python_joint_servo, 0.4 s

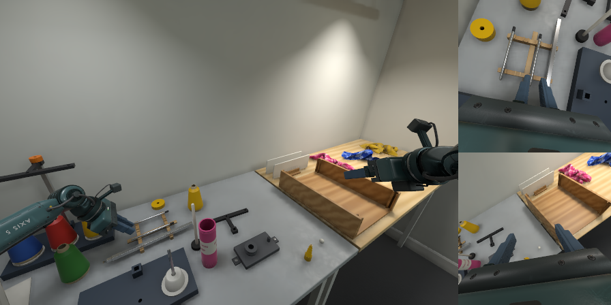R joints 15 74 10 123 -118 74 30, 485 -401 317, 79 0 -61, -1 -100 0, 80. L joints 63 50 -66 68 -81 64 -53, 591 290 78, 26 -48 -84, -88 -47 0, 20. Torso joints 397. Base. Head -5 24. Camera 121 -8 559, 91 -8 -41, -9 -100 0
right.servo_j([0.258, 1.287, 0.170, 2.143, -2.053, 1.289, 0.531])
right.gripper.move(0.080)
left.servo_j([1.097, 0.865, -1.160, 1.192, -1.409, 1.116, -0.933])
left.gripper.move(0.020)
torso.move(0.397)
base.move(0.000, 0.000, 0.000)
head.move(-0.090, 0.424)

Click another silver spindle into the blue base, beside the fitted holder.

left.servo_j([1.088, 0.831, -1.165, 1.155, -1.416, 1.099, -0.944])
